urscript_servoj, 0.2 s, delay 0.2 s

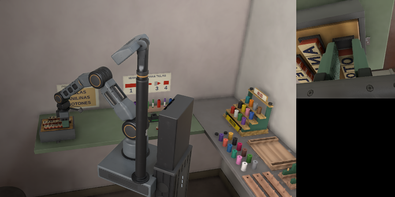R joints 1 36 94 0 51 138, 554 -4 98, -1 1 -100, -66 76 1, 23. Torso joints 526. Base. Camera -564 1139 1095, 39 -79 -47, -89 -45 3
servoj([0.0114, 0.6261, 1.6329, 0.0080, 0.8935, 2.4104])
rq_move(192)
set_torso([0.526])
set_base([0.000, 0.000, 0.0000])

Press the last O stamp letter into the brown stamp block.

servoj([0.0112, 0.6303, 1.6351, 0.0078, 0.8788, 2.4106])
rq_move(152)
set_base([0.000, 0.000, -0.0001])
